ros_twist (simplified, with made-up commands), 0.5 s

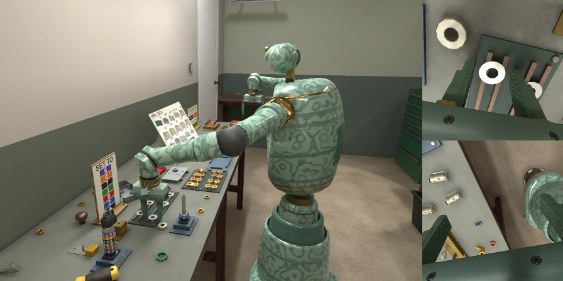R 399 -398 198, 1 0 -100, -100 -10 -1, 110. L 396 600 22, 0 -1 -100, 96 26 0, 44. Base. Camera -173 1237 558, 45 -84 -30, -88 -47 0

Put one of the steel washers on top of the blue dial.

right_twist: {linear: {x: 0.000, y: 0.000, z: 0.000}, angular: {x: 0.00, y: 0.00, z: 0.00}}
right_gripper: {position: 0.110}
left_twist: {linear: {x: 0.000, y: 0.000, z: 0.008}, angular: {x: 0.01, y: 0.00, z: 0.00}}
left_gripper: {position: 0.024}
cmd_vel: {linear: {x: 0.000, y: 0.000}, angular: {z: 0.000}}
